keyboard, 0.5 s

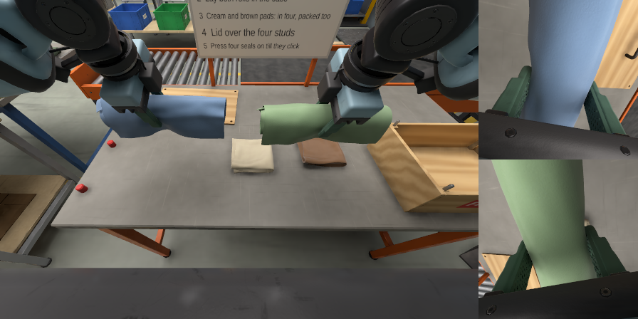R 180 241 291, 1 94 33, -1 33 -94, 57. L -182 236 317, 0 94 35, 1 -35 94, 56. Base. Head 0 53. Camera 481, 0 80 60, 100 0 0

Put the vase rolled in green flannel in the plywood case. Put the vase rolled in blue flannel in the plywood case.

R> x6 L> x6 B 1 -11 0.0
